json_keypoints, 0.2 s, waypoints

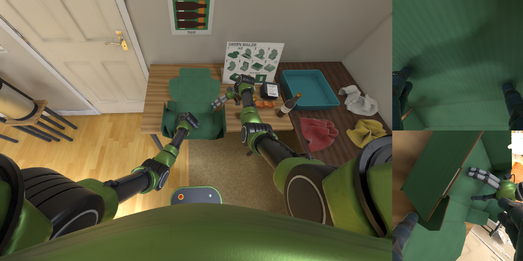R 674 -153 135, -14 70 -70, -58 51 63, 116, tips 0 -67 146, 12 66 147, -12 66 147. L 616 41 19, 35 -25 -90, 51 86 -4, 126, tips 0 75 146, 12 -73 147, -12 -74 147. Base. Camera 94 24 913, 45 -3 -89, -4 -100 2
{"right": {"points": [691.2, -237.0, 219.6, 713.5, -188.5, 92.5, 634.3, -118.4, 178.0], "thumb": [0.0, -67.4, 145.8], "index": [11.5, 65.6, 146.9], "middle": [-11.5, 65.9, 147.3]}, "left": {"points": [574.1, 70.4, 127.6, 653.3, 103.7, 16.5, 578.8, -21.9, 21.8], "thumb": [0.0, 74.9, 145.6], "index": [11.5, -73.5, 146.8], "middle": [-11.5, -73.9, 146.7]}, "base": [0.0, 0.0, 0.000]}

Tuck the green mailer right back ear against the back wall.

{"right": {"points": [704.7, -218.7, 249.8, 727.5, -208.0, 121.5, 691.1, -120.6, 164.4], "thumb": [0.0, -49.8, 145.7], "index": [11.5, 48.3, 146.8], "middle": [-11.5, 50.3, 147.1]}, "left": {"points": [572.1, 71.7, 116.5, 648.4, 101.4, 5.1, 578.4, -16.8, 10.4], "thumb": [0.0, 71.9, 147.6], "index": [11.5, -65.5, 149.8], "middle": [-11.5, -74.0, 146.7]}, "base": [-0.1, -0.2, -0.001]}
